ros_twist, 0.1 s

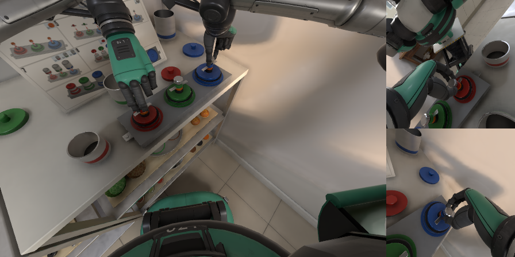R 588 -138 94, 8 -4 -100, 88 -47 9, 20, tips 15 29 124, 24 64 126, 6 63 125, -10 43 56, -22 42 51. L 419 85 94, -6 -2 -100, 96 26 -7, 20, tips 15 -29 124, 24 -64 126, 6 -64 125, -10 -43 56, -22 -42 51. Base. Camera 182 -11 351, 48 -10 -87, -14 -99 4

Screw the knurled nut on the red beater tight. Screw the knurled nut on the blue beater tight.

right_twist: {linear: {x: 0.000, y: 0.000, z: 0.000}, angular: {x: 0.01, y: 0.01, z: 0.05}}
right_gripper: {position: 0.022}
right_thumb: {thumb_x: 0.001, thumb_y: -0.010, thumb_z: 0.001}
right_index: {index_x: -0.003, index_y: 0.010, index_z: 0.000}
right_middle: {middle_x: 0.000, middle_y: 0.009, middle_z: 0.000}
right_ring: {ring_x: 0.000, ring_y: 0.000, ring_z: 0.000}
right_little: {little_x: 0.000, little_y: 0.000, little_z: 0.000}
left_twist: {linear: {x: 0.000, y: 0.000, z: 0.000}, angular: {x: 0.00, y: 0.00, z: 0.10}}
left_gripper: {position: 0.022}
left_thumb: {thumb_x: -0.005, thumb_y: 0.014, thumb_z: 0.000}
left_index: {index_x: 0.002, index_y: -0.014, index_z: 0.003}
left_middle: {middle_x: 0.000, middle_y: -0.009, middle_z: 0.003}
left_ring: {ring_x: 0.000, ring_y: 0.000, ring_z: 0.000}
left_little: {little_x: 0.000, little_y: 0.000, little_z: 0.000}
cmd_vel: {linear: {x: 0.000, y: 0.000}, angular: {z: 0.00}}
